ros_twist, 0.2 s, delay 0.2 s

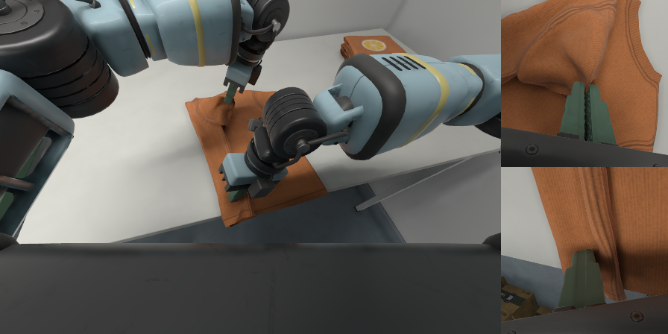R 344 35 819, -16 44 -88, 32 -83 -47, 0. L 613 59 861, 7 39 -92, 99 -17 0, 3. Base. Head 0 60. Camera 216 0 1169, 50 0 -87, 0 -100 0

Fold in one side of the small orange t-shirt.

right_twist: {linear: {x: 0.000, y: 0.000, z: 0.000}, angular: {x: 0.00, y: 0.00, z: 0.00}}
right_gripper: {position: 0.000}
left_twist: {linear: {x: 0.008, y: -0.018, z: -0.030}, angular: {x: -0.02, y: -0.04, z: 0.00}}
left_gripper: {position: 0.006}
cmd_vel: {linear: {x: 0.000, y: 0.000}, angular: {z: 0.00}}
head: {pan: 0.00, tilt: 0.00}
